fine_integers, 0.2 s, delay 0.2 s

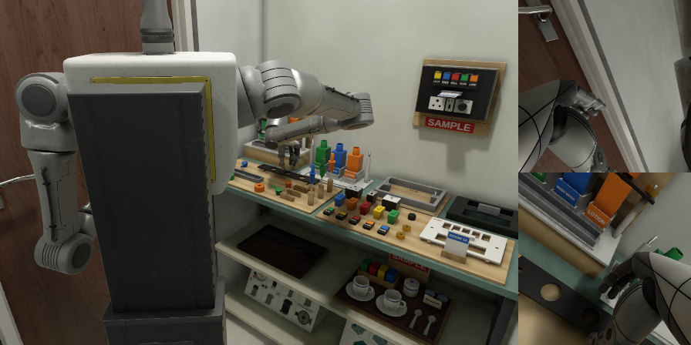R 674 -359 62, 0 0 -100, 74 -67 0, 58, tips 13 14 133, 26 88 135, 7 88 135, -11 43 71. L 205 317 441, -28 33 90, 0 -94 35, 104, tips 9 10 133, 25 -112 135, 6 -113 135, -11 -113 131. Base. Camera -701 -161 612, 92 -5 -39, -6 -100 0
67398,-35912,6155,-28696,-12678,-6,5776,1260,1377,13339,2586,8758,13509,688,8788,13527,-1080,4342,7128,20458,31742,44123,4351,-5418,-30083,10370,876,998,13307,2487,-11238,13487,648,-11262,13530,-1136,-11319,13131,0,0,0

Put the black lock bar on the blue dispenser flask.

67406,-35922,5567,-28698,-12686,-41,5795,1240,1354,13339,2584,8774,13510,690,8786,13531,-1081,4335,7127,20434,31768,44111,4357,-5414,-30083,10370,876,998,13307,2487,-11238,13487,648,-11262,13530,-1136,-11319,13131,5,2,3
